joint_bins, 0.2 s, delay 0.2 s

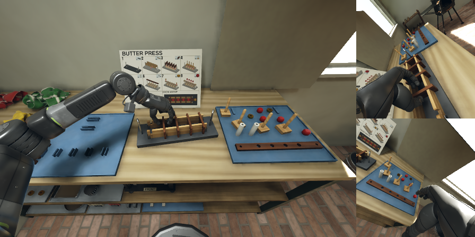R joints 4 82 48 119 88 -98 23, 370 -435 259, 0 0 -100, 100 0 0, 96, tips 15 -12 123, 21 106 124, 4 106 125, -13 107 122, -28 104 102. L joints 83 43 -68 95 96 -66 -26, 527 114 88, 0 -4 -100, -30 95 -4, 27, tips 15 -26 125, 23 -68 125, 7 -67 126, -10 -39 64, -22 -40 59. Torso joints 193. Base. Head 6 37. Camera 153 7 498, 69 8 -72, 10 -99 -2

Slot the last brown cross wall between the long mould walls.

128 128 128 128 128 128 128 255 128 128 128 128 128 128 128 128 128 128 128 128 128 128 128 124 155 137 151 135 126 117 71 128 128 128 128 128 128 128 128 128 128 128 128 129 129 129 128 128 128 128 128 128
